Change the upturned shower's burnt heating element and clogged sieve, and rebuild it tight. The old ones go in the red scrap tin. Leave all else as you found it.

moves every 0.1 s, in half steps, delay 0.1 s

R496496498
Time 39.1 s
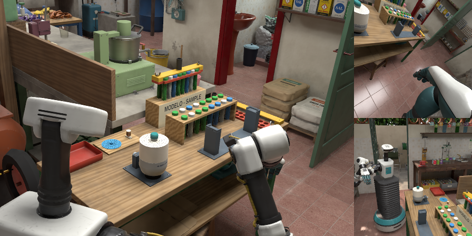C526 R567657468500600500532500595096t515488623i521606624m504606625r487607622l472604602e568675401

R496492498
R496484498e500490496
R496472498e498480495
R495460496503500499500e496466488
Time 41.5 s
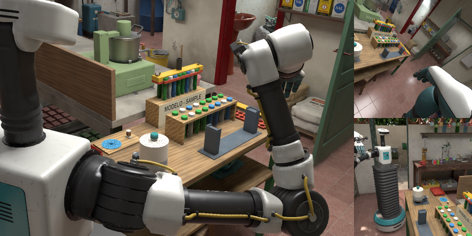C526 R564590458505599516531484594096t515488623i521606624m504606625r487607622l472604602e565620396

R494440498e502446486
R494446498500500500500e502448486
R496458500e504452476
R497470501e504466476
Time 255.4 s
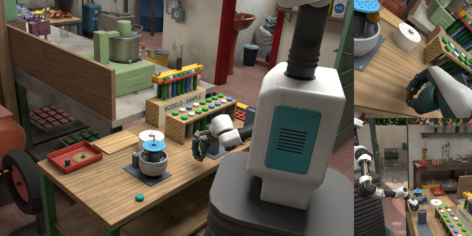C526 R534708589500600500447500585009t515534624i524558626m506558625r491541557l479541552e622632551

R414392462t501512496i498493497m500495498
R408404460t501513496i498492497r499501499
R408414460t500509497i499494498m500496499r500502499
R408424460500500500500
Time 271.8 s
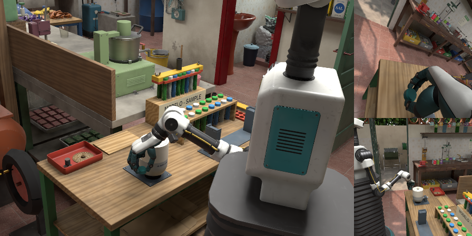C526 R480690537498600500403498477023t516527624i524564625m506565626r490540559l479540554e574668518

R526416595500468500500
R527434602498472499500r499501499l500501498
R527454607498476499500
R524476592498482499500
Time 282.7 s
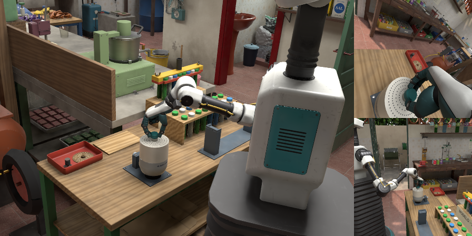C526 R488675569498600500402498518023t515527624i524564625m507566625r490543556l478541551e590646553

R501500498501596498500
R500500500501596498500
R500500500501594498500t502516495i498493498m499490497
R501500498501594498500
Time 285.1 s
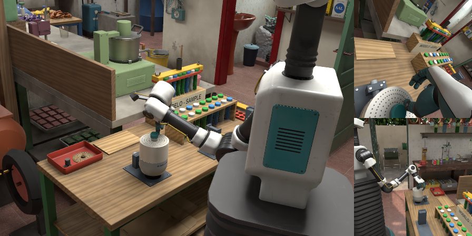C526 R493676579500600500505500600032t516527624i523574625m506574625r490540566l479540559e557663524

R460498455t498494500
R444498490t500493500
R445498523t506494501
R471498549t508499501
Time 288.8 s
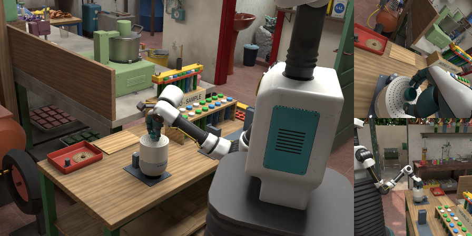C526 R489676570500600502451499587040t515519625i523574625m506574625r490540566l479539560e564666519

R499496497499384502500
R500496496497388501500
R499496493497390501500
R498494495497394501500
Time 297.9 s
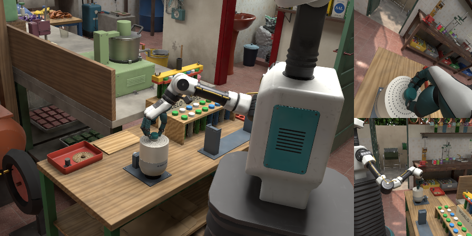C526 R489676570498600499408498460023t514528624i524566625m506565625r490540560l479540555e587639559

R500496496500534500500r500501497l500501498
R502496496500554500500
R502496496501574498500
R500496496502588501500t504519494r499501499l500501499
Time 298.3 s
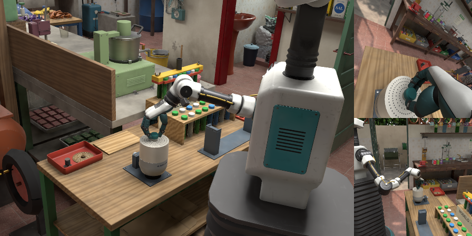C526 R489676570498600499401498484023t514528624i524566625m506565625r490541557l479541552e590641558

R500496496502592501500
R499494497502592501500
R499494497501594498500r500501499
R499496497501594498500
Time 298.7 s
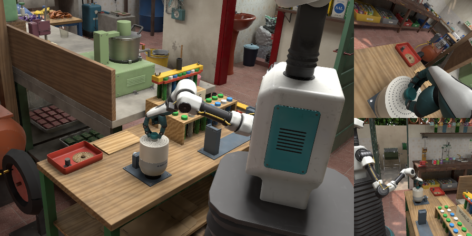C526 R489676570498600500413498549023t515528624i524566625m506565625r490542556l478542551e582659538

R499496497501594498500
R499496497501592498500
R499494497501592498500
R499494497502592496500
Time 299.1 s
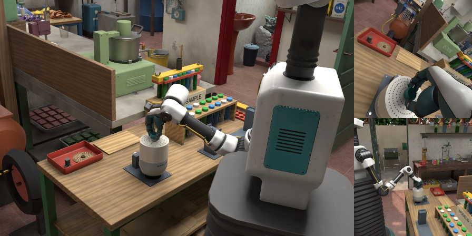C526 R489676570498600501457499590023t514528624i524566625m507565625r490543556l478542551e564666519

R499494497502588496500
R499494497501560498500
R501494498t507520494r500501500
hold
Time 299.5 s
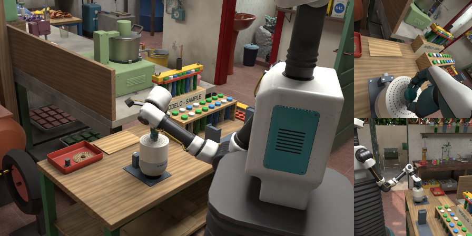C526 R488676569500600501503499600023t511528624i524565625m507565625r490543556l478542551e552665513

Rt510520494i499492498
hold
Rt505511498i499496499m499495499
R501494498500498500500t499500500i499500500m499500500
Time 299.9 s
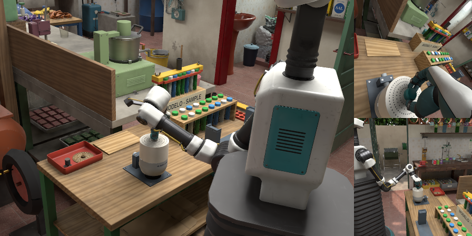C526 R489676570500600501504499600023t512527624i524565625m507565625r490543556l478542551e552665513

Rt499498500i499502500m500502500
R501494498500502500500t500496500i500504500m501504500
R502482496500502500500t501493500i500508500m501508500r500499502l500499501
R500460496500496500500t503493500m500507500r500498505l500500503
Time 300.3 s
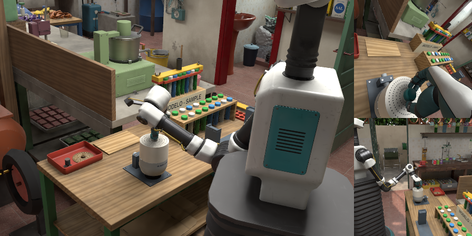C526 R489675570500600501504499600028t511524624i524567625m507567625r490543556l478542551e552665513

R498440488500476500500t503496500r500499504l500499504
R492428477500446500500t502500500r500497504
R487434464500420500500t501501500r500498504l501497504
R482446454500408500500l501498503
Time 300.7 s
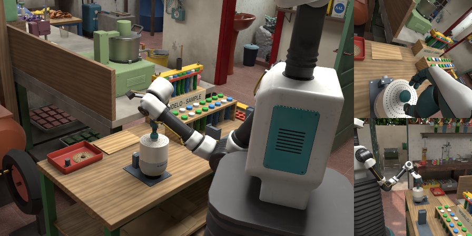C526 R488664567500600501482499598040t514519624i524574625m507574625r490540562l478541555e551664515

R479460446500408500500t501493500i500508500m500508500r500500502l501499503
R477470441500408500500r500500502
R476478438500416500500m500506500
R476484438500430500500r500501501l500500501
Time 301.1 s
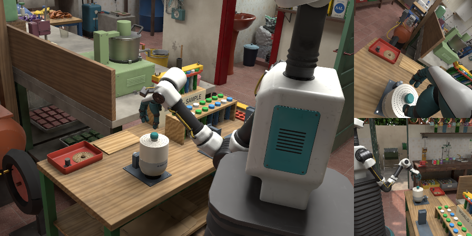C526 R484658559499600501434498575051t515514624i524580625m507580625r490539565l479539559e554664517

R481490453499454502500t500499500r500501501
R489494474499478502500
hold
hold
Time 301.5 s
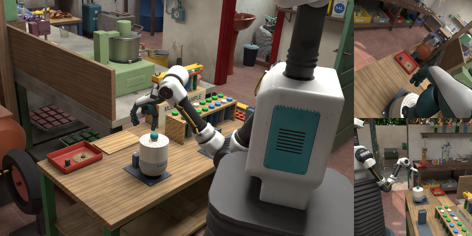C526 R480656550498600501412498547055t515512624i524582625m507582625r490540566l479539560e554664517

hold
R501496498500500500500
hold
hold
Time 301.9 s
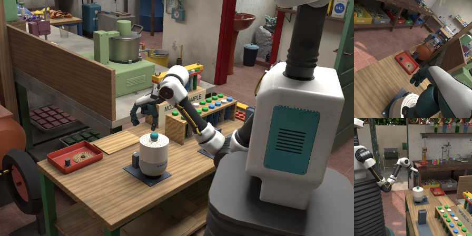C526 R480656550498600501412498547055t515512624i524582625m507582625r490540566l479539560e554664517

hold
hold
hold
hold
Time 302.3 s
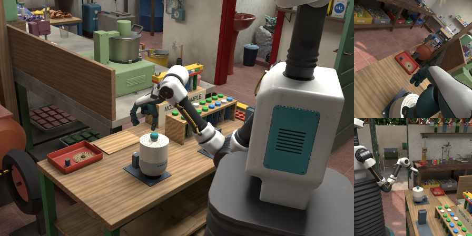C526 R480656550498600501412498547055t515512624i524582625m507582625r490540566l479539560e554664518

hold
hold
hold
hold
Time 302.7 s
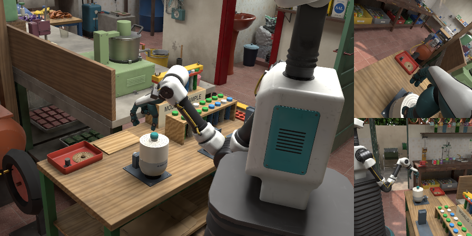C526 R480656550498600501412498547055t515512624i524582625m507582625r490540566l479539560e554664518

done
